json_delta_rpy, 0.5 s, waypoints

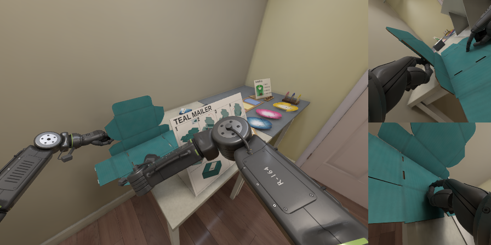R 514 107 792, 32 0 -95, 95 -4 32, 0, tips 28 66 80, 24 93 102, 5 34 53, -8 32 49, -19 31 46. L 605 302 867, 30 -38 -88, -54 69 -48, 0, tips 27 -66 79, 22 -91 102, 5 -34 54, -8 -32 49, -18 -32 46. Base. Camera 140 -7 1280, 83 -8 -55, -10 -100 0

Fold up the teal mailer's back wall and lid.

{"right": {"position": {"x": -0.9, "y": -0.5, "z": -8.3}, "rotation": {"roll": -0.6, "pitch": 2.2, "yaw": 0.2}, "thumb": {"thumb_x": 0.0, "thumb_y": -0.2, "thumb_z": 0.5}, "index": {"index_x": -2.3, "index_y": -23.7, "index_z": 3.9}, "middle": {"middle_x": 0.0, "middle_y": 0.0, "middle_z": -0.1}, "ring": {"ring_x": -0.4, "ring_y": 0.4, "ring_z": -0.3}, "little": {"little_x": 0.2, "little_y": 0.1, "little_z": 0.3}}, "left": {"position": {"x": -0.4, "y": -1.0, "z": -0.4}, "rotation": {"roll": -0.1, "pitch": 0.0, "yaw": -0.8}, "thumb": {"thumb_x": 0.3, "thumb_y": 0.4, "thumb_z": 0.3}, "index": {"index_x": 6.0, "index_y": -6.8, "index_z": -2.6}, "middle": {"middle_x": 0.0, "middle_y": -0.1, "middle_z": 0.3}, "ring": {"ring_x": 0.0, "ring_y": -0.2, "ring_z": 0.0}, "little": {"little_x": -0.2, "little_y": 0.1, "little_z": 0.0}}}
